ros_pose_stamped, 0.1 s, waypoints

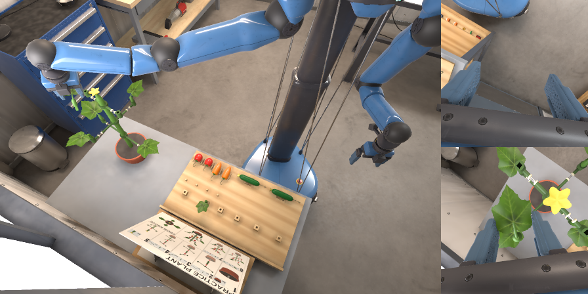R 269 -908 515, -21 -28 -94, -42 89 -17, 49. L 275 216 225, 0 0 -100, 0 100 0, 94. Base. Camera 787 -318 1158, -49 -7 -87, -11 99 -2
right_pose: {position: {x: 0.2686, y: -0.9084, z: 0.5151}, orientation: {x: 0.202, y: -0.963, z: 0.118, w: 0.134}}
right_gripper: {position: 0.0489}
left_pose: {position: {x: 0.2746, y: 0.2157, z: 0.2245}, orientation: {x: 0.000, y: 1.000, z: 0.001, w: 0.001}}
left_gripper: {position: 0.0940}
base: {forward: 0.0000, left: 0.0000, turn_left: 0.000}

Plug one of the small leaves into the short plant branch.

right_pose: {position: {x: 0.2157, y: -0.9362, z: 0.5140}, orientation: {x: 0.368, y: -0.900, z: 0.134, w: 0.193}}
right_gripper: {position: 0.0394}
left_pose: {position: {x: 0.2745, y: 0.2164, z: 0.2245}, orientation: {x: 0.000, y: 1.000, z: 0.001, w: 0.001}}
base: {forward: 0.0004, left: 0.0003, turn_left: 0.000}
